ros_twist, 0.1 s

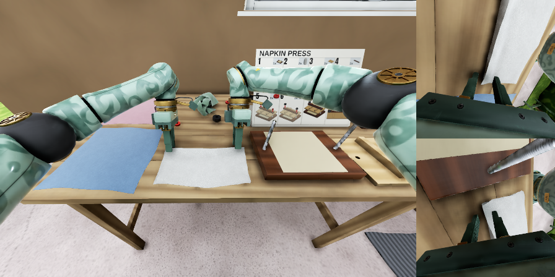R 591 -121 29, -39 1 -92, -92 4 39, 29. L 594 108 26, -38 1 -92, -92 3 38, 33. Base. Head -3 41. Camera 247 -4 359, 75 -4 -66, -5 -100 0

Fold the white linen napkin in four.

right_twist: {linear: {x: 0.044, y: -0.004, z: 0.044}, angular: {x: -0.03, y: -0.54, z: 0.08}}
right_gripper: {position: 0.026}
left_twist: {linear: {x: 0.041, y: 0.005, z: 0.040}, angular: {x: -0.03, y: -0.61, z: -0.03}}
left_gripper: {position: 0.026}
cmd_vel: {linear: {x: 0.000, y: 0.000}, angular: {z: 0.00}}
head: {pan: 0.00, tilt: 0.00}
